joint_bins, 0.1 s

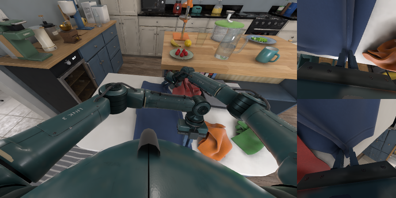R joints 63 24 -68 54 -97 48 -146, 671 -115 832, 41 49 -77, 12 81 57, 17. L joints 72 -18 -99 72 95 -83 -99, 258 -177 827, -35 3 -94, -15 -99 2, 10. Torso joints 386. Base. Head 0 49. Camera 107 0 1312, 66 0 -75, 0 -100 0

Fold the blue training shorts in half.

128 129 128 129 129 128 127 66 127 130 129 130 127 132 127 55 128 128 128 128 128 128
